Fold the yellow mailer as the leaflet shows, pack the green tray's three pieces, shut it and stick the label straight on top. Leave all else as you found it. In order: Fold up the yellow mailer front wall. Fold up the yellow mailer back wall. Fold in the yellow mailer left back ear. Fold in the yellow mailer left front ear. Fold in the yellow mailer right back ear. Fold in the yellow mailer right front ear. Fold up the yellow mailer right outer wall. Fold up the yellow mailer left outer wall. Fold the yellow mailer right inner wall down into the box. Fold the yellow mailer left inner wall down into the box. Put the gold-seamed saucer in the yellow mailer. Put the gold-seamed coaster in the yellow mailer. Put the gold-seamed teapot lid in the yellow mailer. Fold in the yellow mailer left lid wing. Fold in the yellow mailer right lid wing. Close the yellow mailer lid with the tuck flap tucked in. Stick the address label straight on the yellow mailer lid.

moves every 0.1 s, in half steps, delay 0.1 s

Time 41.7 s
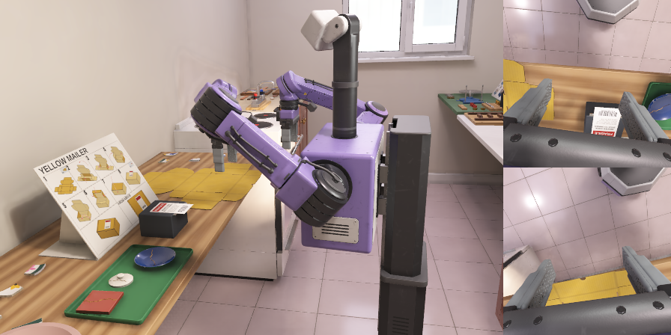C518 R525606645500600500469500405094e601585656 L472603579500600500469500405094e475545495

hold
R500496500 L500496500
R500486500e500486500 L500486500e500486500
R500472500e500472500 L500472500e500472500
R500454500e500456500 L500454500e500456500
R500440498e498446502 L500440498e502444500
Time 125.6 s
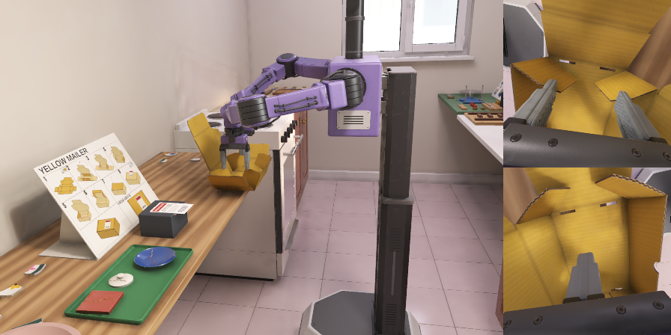C518 R479625697495600499598505478000e530544757 L473632662500600501402499521082e494562582

R533458636490502530500
R533470642488502529500e652516620
R529478642487502527500
R521488643483502525500
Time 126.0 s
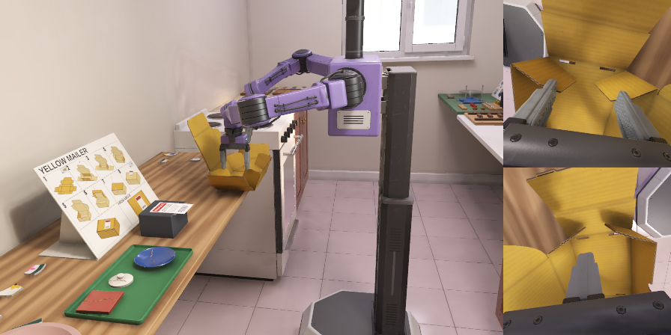C518 R484618717480598494596518477000e549541776 L473632662500600501402499521082e494561582

R513498645479504523500
R507508645475504519500
R499522640471504519500
R492554610471502515500
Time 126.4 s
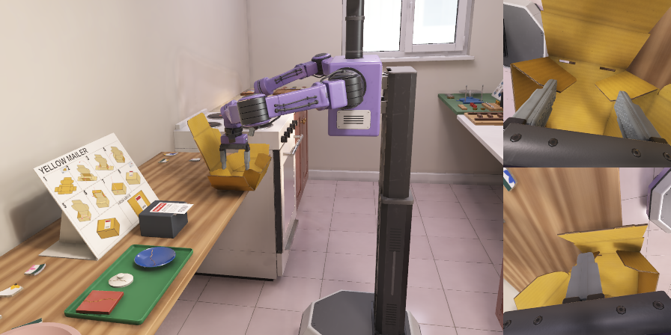C518 R487618739469593483593526473000e573547787 L473632662500600501402499521082e494561582

R484584573471502513500
R477592523475502511500
R473580483481502511500
R472536451491504512500
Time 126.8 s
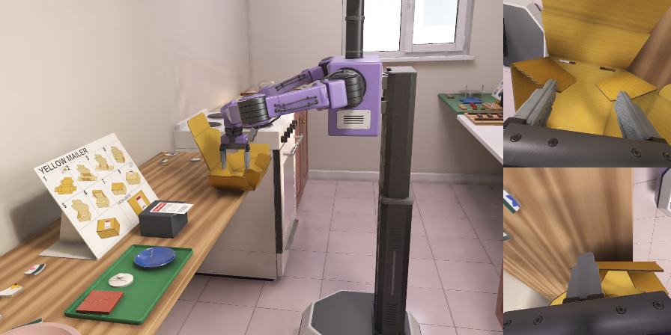C518 R485628750462588470590528468000e582552789 L473632662500600501402499521082e494561582

R475492431499504512500e476502495
R478458419505506512500e480494499
R480444415509506512500e478490497
R484446417509508514500e478492497
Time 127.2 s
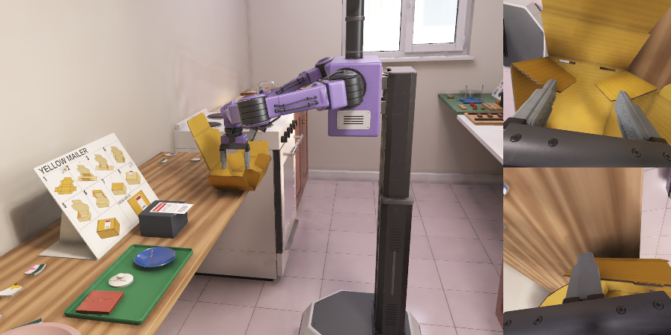C518 R482628740456585470588533466000e578552789 L473632662500600501402499521082e494562582

R486452421509508514500
R488462419509508514500
R488468415511506515500
R484474411511504511500
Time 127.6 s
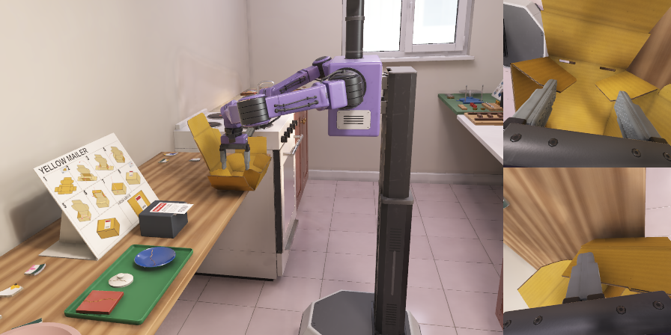C518 R480621728449583476584541464000e574551788 L473632662500600501402499521082e494562582

R484482417510504508500 L496518494498500498486
R485488439508502504500 L496522494
L498522496498500498483
R495498484 L498524496
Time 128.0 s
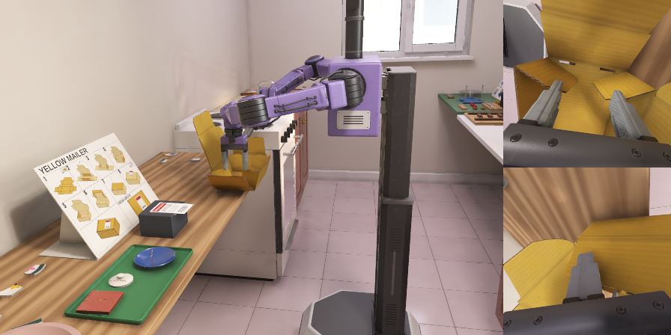C518 R479618717445582482581547465000e565549785 L473633661500600500402500521054e494562582

L500522498498498498487
L500526498498498496500
L500524498498500496488
L500526498498500494500
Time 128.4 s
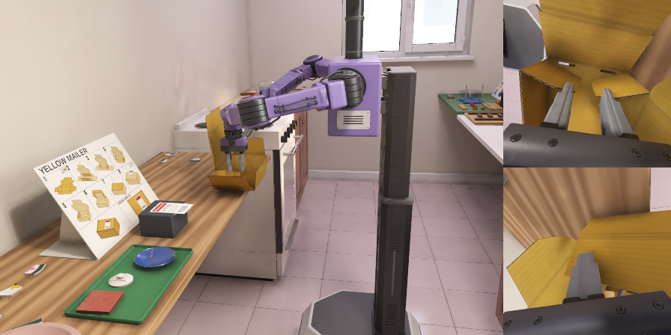C518 R478617716445581482581547465000e563549784 L473634661501600500402501521027e494562582

L498524498498500494500
L498524498498500494500
hold
hold
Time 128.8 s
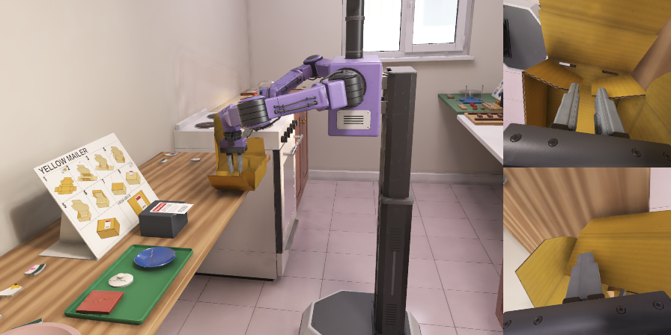C518 R479617716445581482581547465000e563549784 L473635662503600499402503521025e494563583

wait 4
R494504500
hold
hold
R494504498
hold
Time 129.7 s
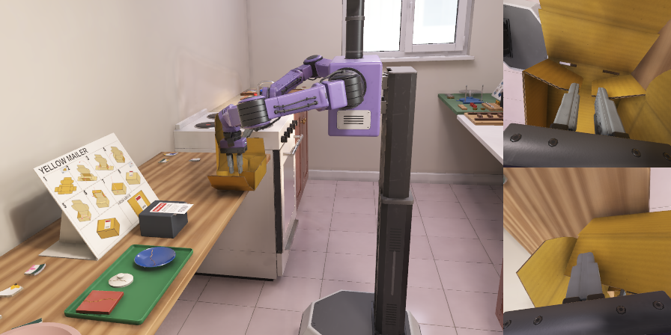C518 R479618716445581482581547465000e563549784 L473636662504600499402504521025e494563584

hold
hold
R494502500 L496518494500500500507
L496516494
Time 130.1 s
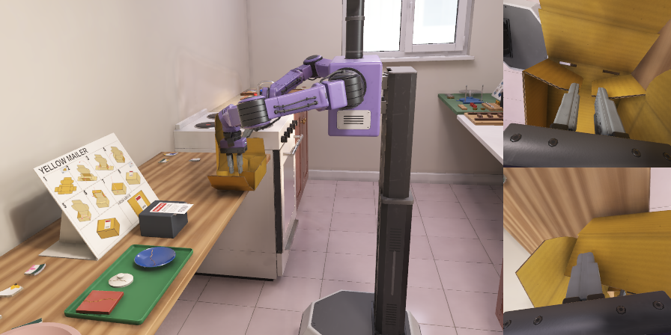C518 R478618716445581482581547465000e563549784 L473636662504600499402504521025e494563584

hold
hold
hold
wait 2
R491508478504500498500
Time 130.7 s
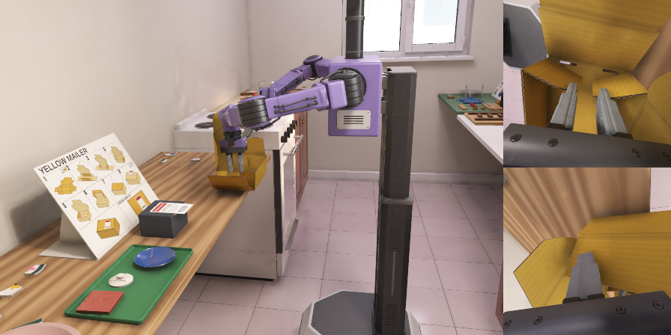C518 R478618716445581482581547465000e563549784 L473635662503600500402503521029e494563583

R486512455510500497500
R483520437516500495500
R481526431522500495500e409496447
R483532435526500495500e405502435
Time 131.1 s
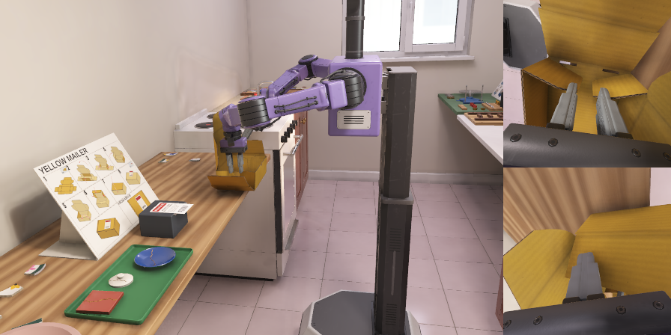C518 R477619710446583486582548468000e557548781 L473635662503600500402503521029e494563583

R483538439530500494500e405504429
R487544445530500494500
R486550451532500492500
R488554459528500491500
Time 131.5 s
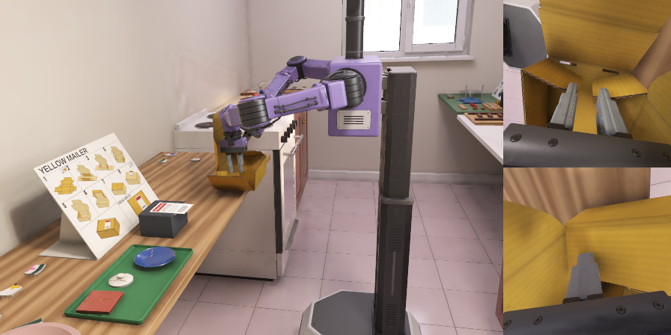C518 R475625702449586499583550475000e543548772 L473635662503600500402503521029e494563583

R490560465527500489500
R491564474519500487500
R493566482513500485500e462526452
R494568494507500482500e479532471
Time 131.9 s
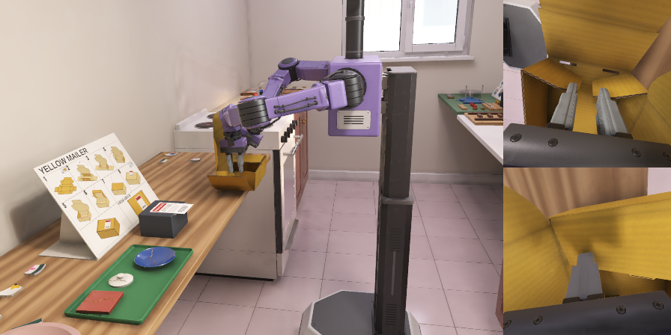C518 R474633697453588511586548481000e533550761 L473635662503600500402503521029e494563583

R498568506503500480500
R497566520499500482500
R497562528497500486500
R492558532494500492500
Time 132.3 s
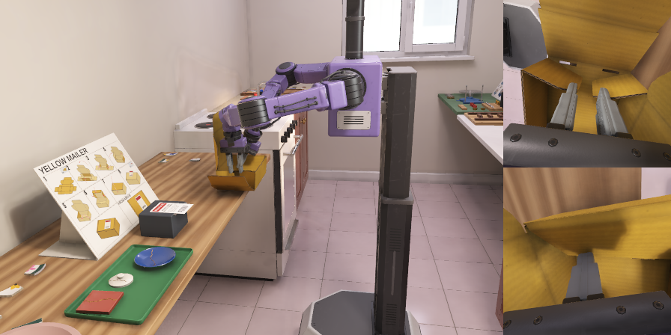C518 R474642697461591512590540482000e530554757 L473635662503600500402503521029e494563583

R490552530492500496500
R489546521
R491538512494500500500
R494526506e506520504
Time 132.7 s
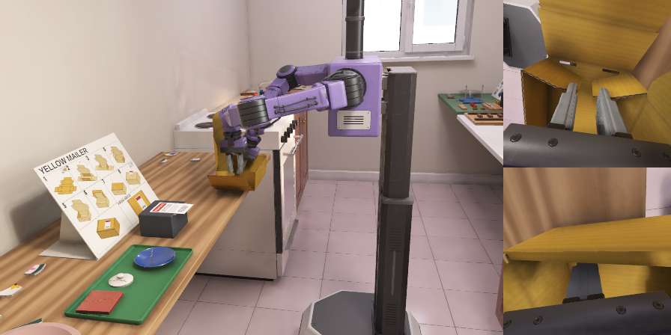C518 R473650702464593509591537481000e531557759 L473635662503600500402503521029e494563583

hold
hold
hold
hold
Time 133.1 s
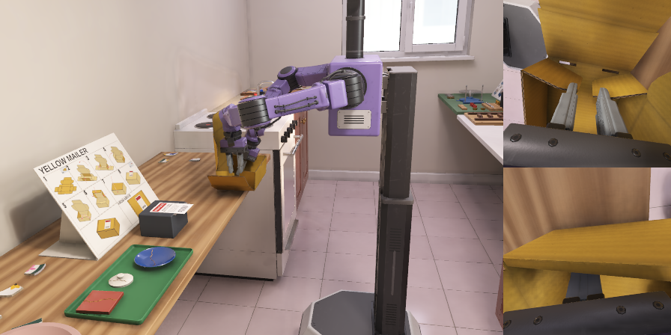C518 R473650702463593508590538480000e532559759 L473635662503600500402503521029e494563583

hold
L499494490500498506500
L497468486501498514500e503484472
L495436472511498517500e513474435
L494410458521498515503e525472407
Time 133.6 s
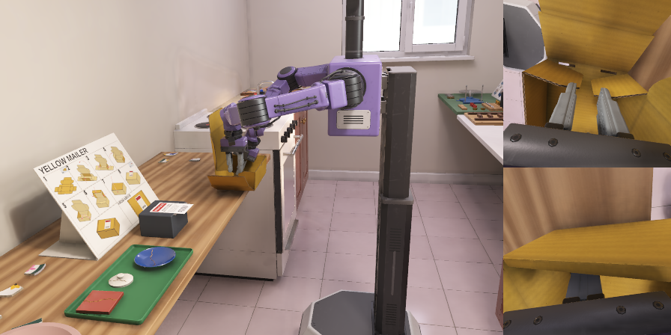C518 R472650702463593508590538480000e532559760 L473633661499600501402499521032e494562582

L491394439534500506500
L490396427540500498500
L484404425544496492500
L475414433545488490503
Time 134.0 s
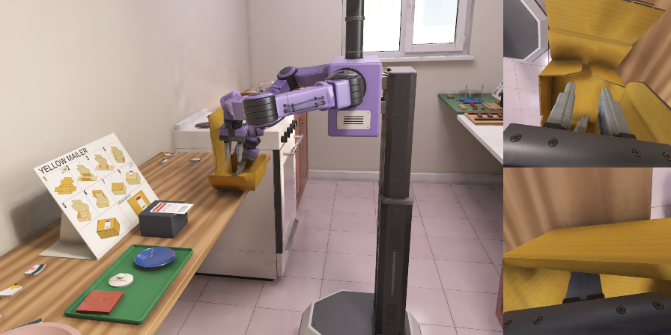C518 R473650702463593508590538480000e532559760 L472618652496598517402492519034e499558566

L468426450543480490500
L463440470537472490500
L461454488532464492500
L458464500528460491500e523504473
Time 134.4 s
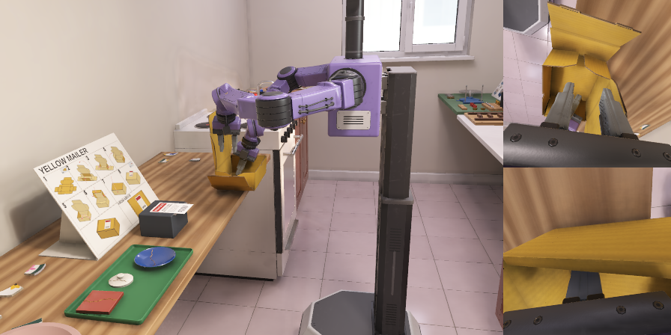C518 R473650702463593508590538480000e532559760 L468607644497593537401494508037e508556551

L458472508526456493500e515506485
L455474510524456493503e511504489
L455478512522456493500e508502490
L457478512522458493500e504502496
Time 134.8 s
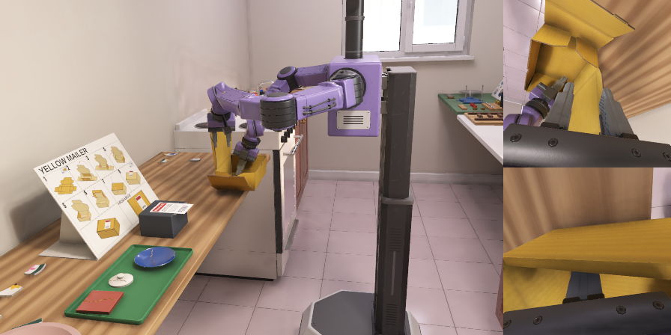C518 R473650702463593508590538480000e532559760 L462602645491587548401498486040e511556548

L467484510516468495500
L480492507
hold
hold
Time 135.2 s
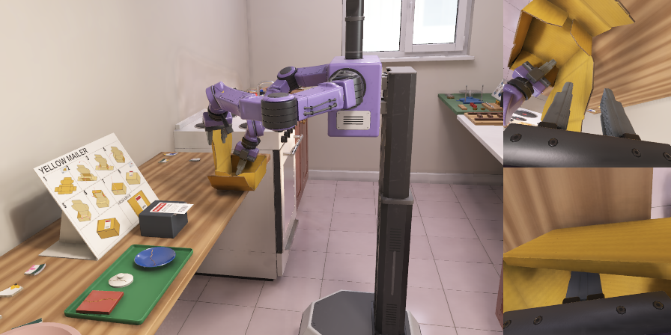C518 R473650702463593508590538480000e532559760 L458600646485583554405503470040e512556547

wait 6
L498500502
hold
hold
L493516512500502498496
L489532523500502498491
L484552535500504496500
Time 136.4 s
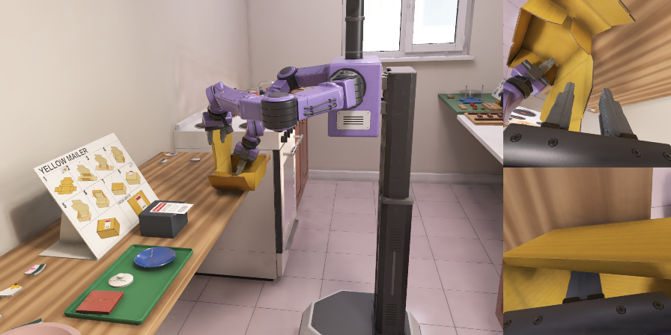C518 R473650702463593508590538480000e532559760 L457600647485583554405503470031e511556547

L480562543500504496495
L480566545498506496500
L482562541498506496500e472530543
L486546531
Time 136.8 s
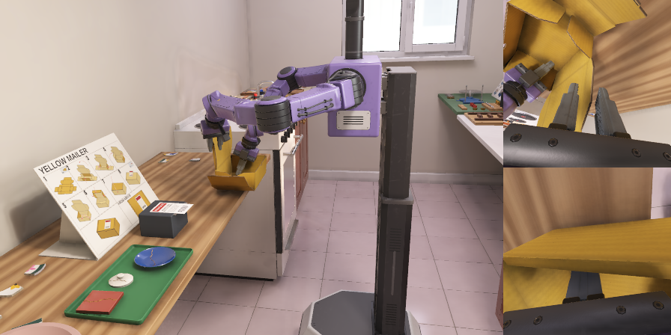C518 R473650702463593508590538480000e532559760 L455609653489583554404505472026e507559552

L491528518500502498500
hold
L498506504500500500487
L498502502
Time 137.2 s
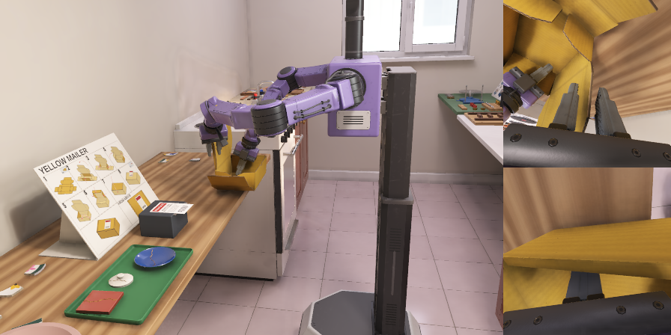C518 R472650702463593508590538480000e532559760 L454613656490584554404506473026e505562556

hold
hold
L498502502500500500487
hold
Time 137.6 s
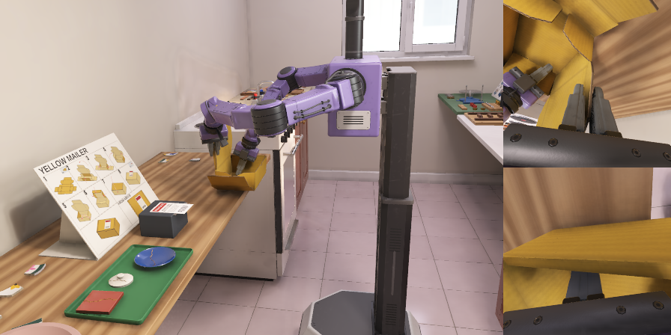C518 R473650702463593508590538480000e532559760 L454613656490584554404506473007e505562556

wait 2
L496502502500502500500
L492502500502514498500
L488502499502528498500
L484502499502540498500
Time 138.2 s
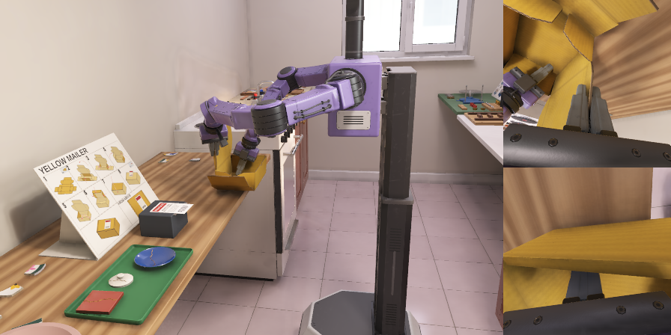C518 R473650702463593508590538480000e532559760 L454613656491583554403506475007e505562556

L484502501504546500500
L482502501504550500500
L482502501504550500500
L482502503504550500500e480516545
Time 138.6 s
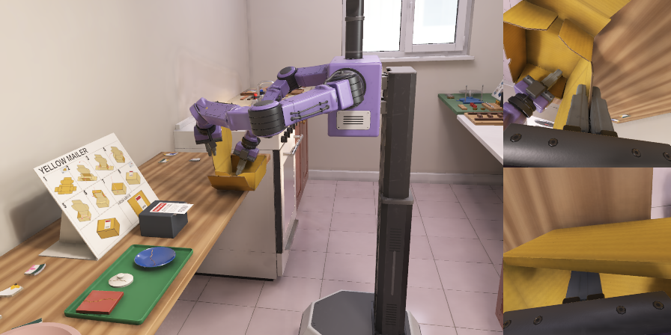C518 R473650702463593508590538480000e532559760 L452613655504583556400507497007e503564560

L482502503504550502500
L484502505504550502500
L484502505504550500500
L484502505504550500500
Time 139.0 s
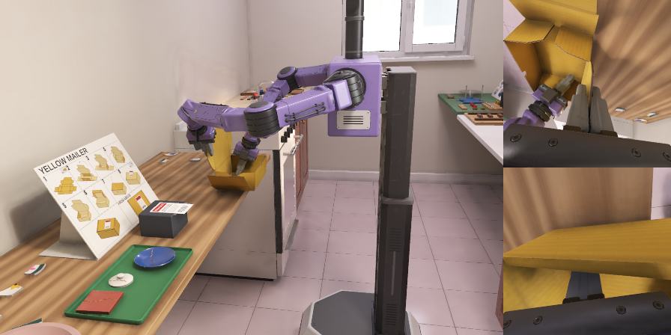C518 R472650702463593508590538480000e532559760 L450614656519582555403507523007e499565567

L484502505504546500517
L490502503502528500500
L494500498500506502518
L495498474498494502500
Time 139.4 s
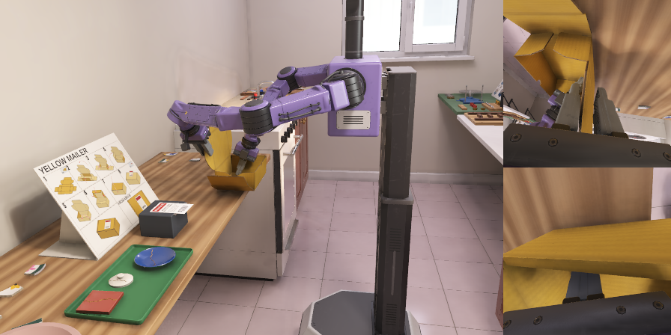C518 R472650702463593508590538480000e532559760 L448614656532580550411507546024e496566577

L491494445498488502500e514496453
L490494417498486506500e528498427
L497496400495482512492e541498406
L509506400491478520500
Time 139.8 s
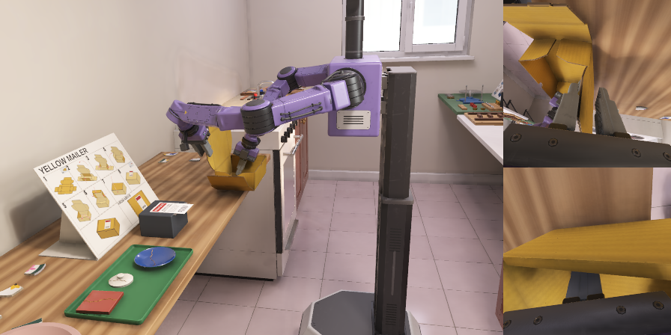C518 R473650702463593508590538480000e532559760 L447613650529581551409506542026e498565572

L521512407489474527494
L530516415486472531500
L534520422486470533496
L536520424486470535500
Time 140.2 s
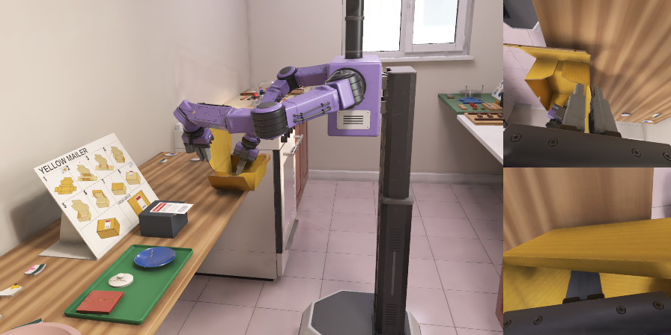C518 R472650702463593508590538480000e532559760 L449614636512586549405496530012e506564555

L536520424486470535494
L536518428486472535500
L533516434486474531500
L524510453491482522500
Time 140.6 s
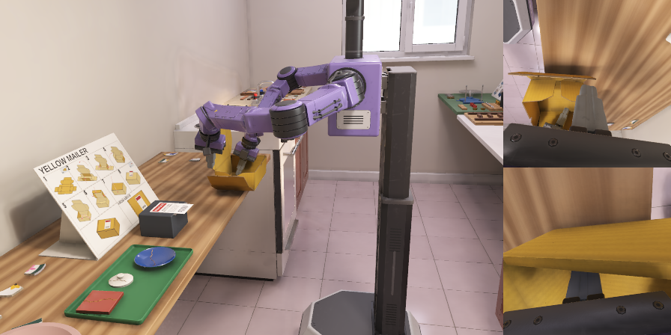C518 R472650702463593508590538480000e532559760 L455617624488590543403480516000e519561541

hold
hold
hold
hold
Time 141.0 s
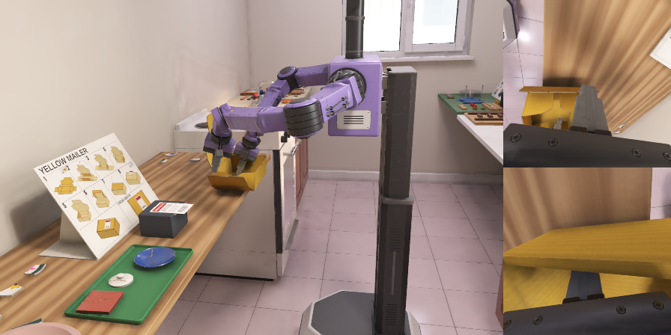C518 R473650702463593508590538480000e532559760 L458618618477589538405471509000e526559535

hold
L496524506504500500500
L492550510508500498500
L489586515512500497500e492532510
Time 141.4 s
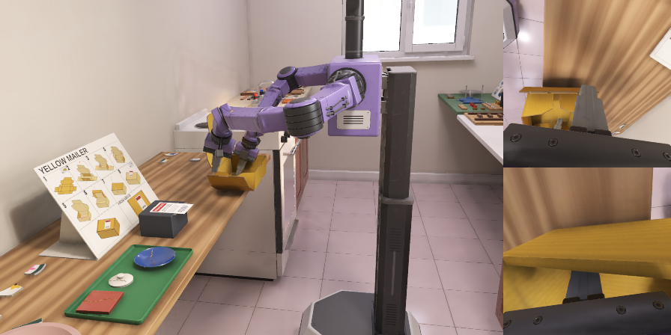C518 R473650702463593508590538480000e532559760 L458618618476589538405471509000e526559535

L487602523516500497500
L492578540514500501500
L499534558510498505500
L506488570503496510500
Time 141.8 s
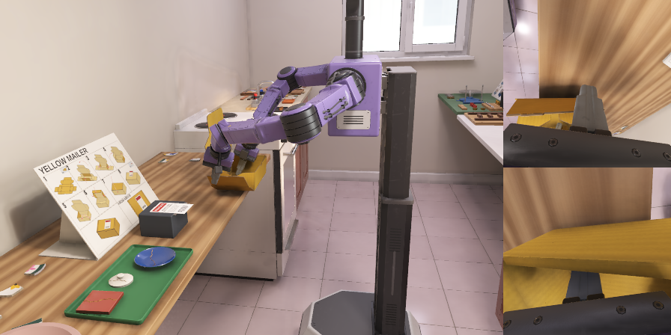C518 R472650702463593508590538480000e532559760 L457631621478587545404472507000e524563537

L512460577499494512500
L516448581499494514500
L518446579497494516500
L518452573497494516500e475506521
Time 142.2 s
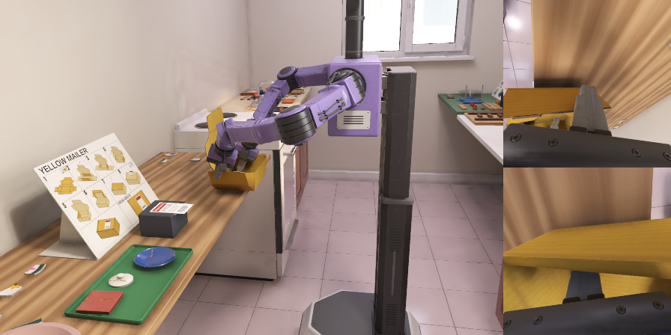C518 R473650702463593508590538480000e532559760 L458628631472585545406467505000e521564540

L519460569497492518500e475510523
L520466571497492516500e471516529
L522472577495494516500
L520476581495496514500
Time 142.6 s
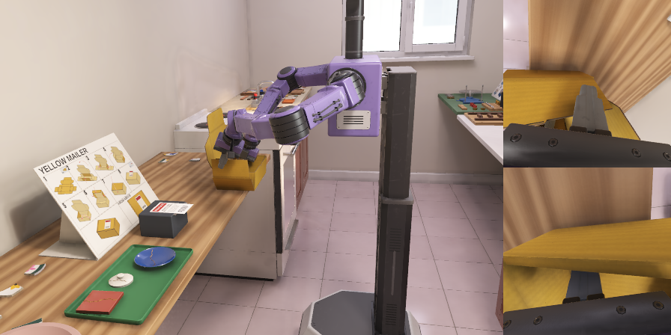C518 R473650702463593508590538480000e532559760 L462621642463583543409459502000e517565543

L516482577493498510500
L511490557496498506500
hold
hold
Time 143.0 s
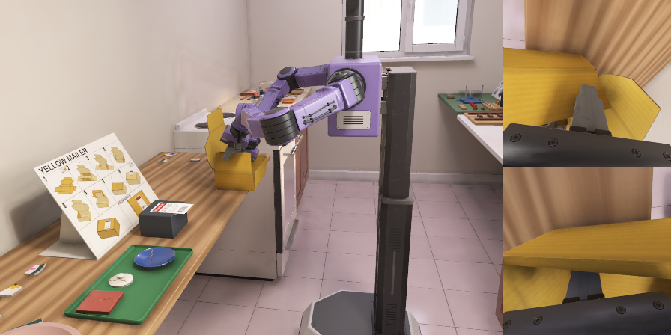C518 R472650702463593508590538480000e532559760 L465618653458581540412453502000e511567550

hold
hold
hold
hold
